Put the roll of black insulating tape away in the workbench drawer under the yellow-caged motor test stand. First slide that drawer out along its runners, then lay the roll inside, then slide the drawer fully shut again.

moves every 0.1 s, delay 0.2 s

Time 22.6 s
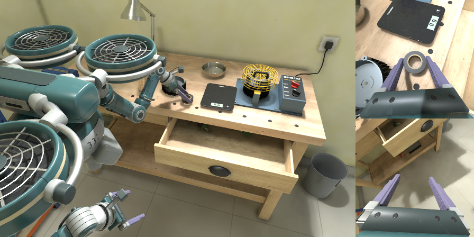C540 R467679352536572560560532426080e400655291 L516675497564576513519501402061e453666453

L517499446501509497500e500508474
L515501445500510498500e499507474
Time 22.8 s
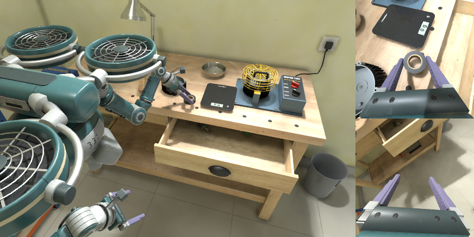C540 R467679352536572560560532426080e400655291 L519674490565575512516502401061e454666451

L513506446499510500500e498506475
L513512448499510501500e496505477
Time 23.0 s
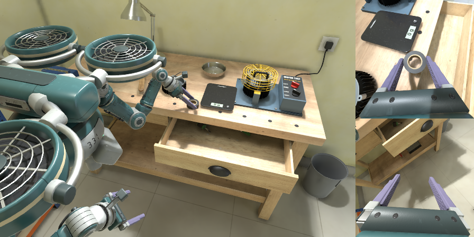C540 R467679352535572560560532426080e400655291 L522673480567574509510503401061e454668446

L513523453499509502500
L512532460499509503500
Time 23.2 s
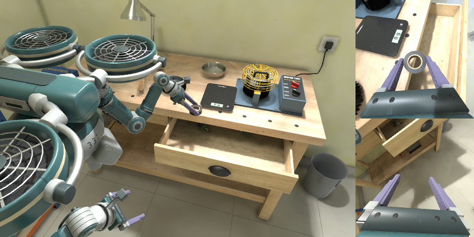C540 R467679352535572560560532426080e400655291 L525674469568573504503502400061e454669441

L510534469499508503500
L508531478499506502500
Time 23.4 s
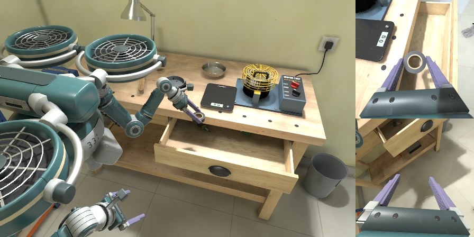C540 R467679352536572560560532426080e400655291 L528678459567574499497502400061e452670436

L505523487499504501500
L503515493499502501500
